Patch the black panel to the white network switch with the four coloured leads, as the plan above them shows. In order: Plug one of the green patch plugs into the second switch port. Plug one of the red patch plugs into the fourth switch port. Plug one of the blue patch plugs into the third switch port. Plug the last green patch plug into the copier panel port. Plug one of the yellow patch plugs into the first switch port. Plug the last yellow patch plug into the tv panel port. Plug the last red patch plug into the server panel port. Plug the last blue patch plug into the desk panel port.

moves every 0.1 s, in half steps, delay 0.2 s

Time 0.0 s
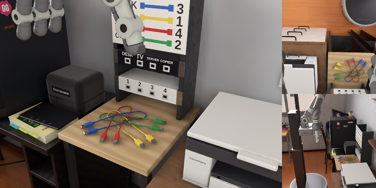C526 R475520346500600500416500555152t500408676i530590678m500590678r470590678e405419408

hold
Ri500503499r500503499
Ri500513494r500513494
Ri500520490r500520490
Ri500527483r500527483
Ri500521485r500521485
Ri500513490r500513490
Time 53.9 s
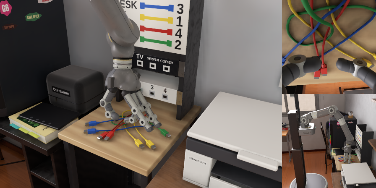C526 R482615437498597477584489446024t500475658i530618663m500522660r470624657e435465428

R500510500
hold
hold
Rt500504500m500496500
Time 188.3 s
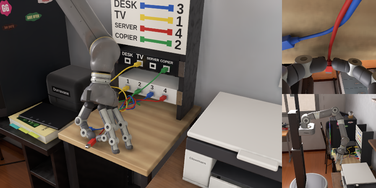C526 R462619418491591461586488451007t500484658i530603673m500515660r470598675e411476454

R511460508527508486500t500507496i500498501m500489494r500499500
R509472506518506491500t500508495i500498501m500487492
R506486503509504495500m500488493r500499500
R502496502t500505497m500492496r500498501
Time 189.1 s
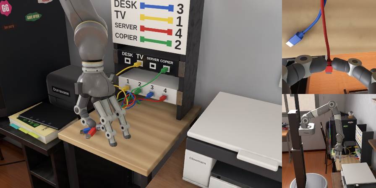C526 R464610419500598482581490442007t500484658i530594677m500514660r470594677e416455441

R505492505500522500500
R510486510500538500500t500506497m500491495r500501500
R516480513500554502500t500507496m500489494
R521474518498568502500t500508495m500487492
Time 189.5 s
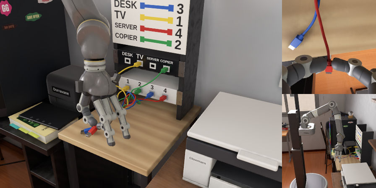C526 R464608420498598483573490433007t500484658i530594676m500514660r470594676e415456442

R525470520498576502500t500509494m500485491
R527468521500580502500t500510493m500483490
R527470521500582502500t500512493m500482489
R525468520500582502500
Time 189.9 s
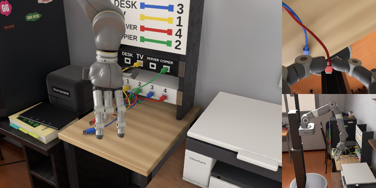C526 R469602424488598485529489405007t500484658i530594676m500514660r470595676e415458444

R525468520499582504500
R523466518499578506500
R524466516499574508500
R524462516500576512500
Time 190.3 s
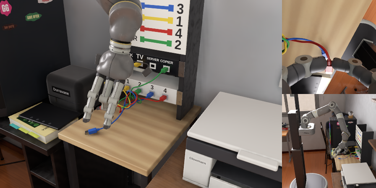C526 R474595429479598495467488406007t500485658i530594676m500514660r470595676e418459442

R522458516502580514500
R522458514504580515500
R524458514506580515500
R523460518508578514500
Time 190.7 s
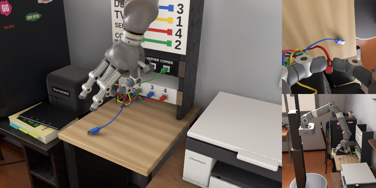C526 R479586433472595510422483440007t500485658i530594676m500514660r470595676e423457436

R525464520508576512500
R533466530511576508500
R542468540512574502500
R547474546511570496500
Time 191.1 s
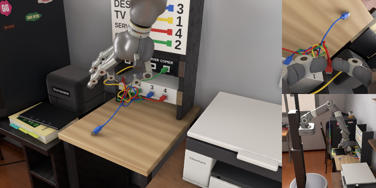C526 R485578438475592531403476494007t500485658i530594676m500514660r470595676e427452428

R547482548510562488500
R537494543504546478500
R529506531494532473500
R519514519491518470500
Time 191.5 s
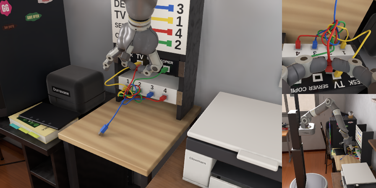C526 R496573448500589545411480540007t500485658i530594676m500515660r470595676e424446426

R510516510489506472500
R505514505490502478500
R504510503492502485500m500481489
Rt500511493m500483490r500499500
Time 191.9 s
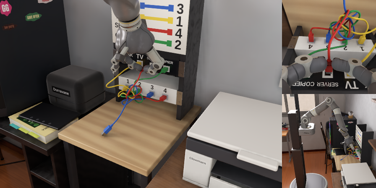C526 R500576452523589539414500551007t500485658i530594676m500515660r470595676e415444433

Rt500508496i500499500m500488494r500498500
R500500498498500500500t500506496m500490495r500499500
R500500500
Ri500501500r500501500
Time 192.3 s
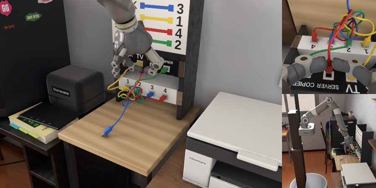C526 R500577452527589536414505552007t500485658i530594676m500515660r470593677e413444435

hold
hold
hold
R503500505502498500500
R505502509
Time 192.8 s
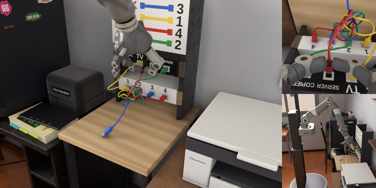C526 R500577452527589536414506552007t500485658i530595676m500515660r470594677e413444436

R507502509502500502500
R508500512
R507498509
R505498509
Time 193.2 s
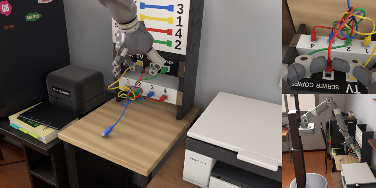C526 R501577454526589537414504551007t500485658i530595676m500515660r470594677e414445436

R505500509
R505500507
R503500507
R503500507
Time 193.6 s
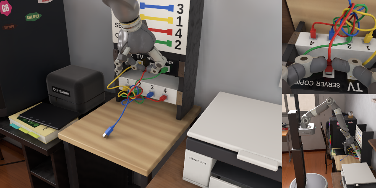C526 R503577456526589537414504551007t500485658i530595676m500515660r470594677e414446436

R503500507500498498500
R503498507500496498500t500507496m500488494
R503498509498492498500t500509495m500486492r500501500
R504500511498488498500t500510494m500484491
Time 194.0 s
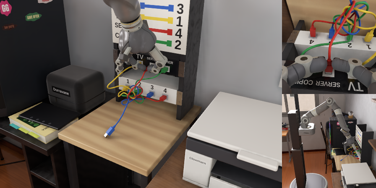C526 R503577457526589537414504551007t500485658i530595676m500515660r470594677e414447436

R504500511499488496500t500511494m500482490
R504500511499488496500t500512493m500480489
R504500515500490498500t500514492m500479487
R505500519
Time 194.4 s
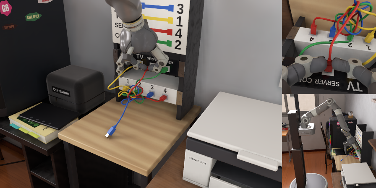C526 R504577458525589538411507544007t500485658i530595676m500515660r470595676e415447436

R506500523500498500500r500499500
R506500527
R507500530
R509502532
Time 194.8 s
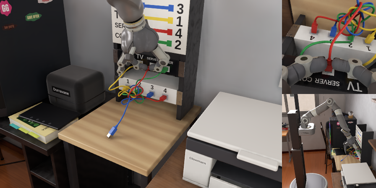C526 R505577458525589538409507542007t500485658i530595676m500515660r470595677e415448436

R509502532
R507502532
hold
hold
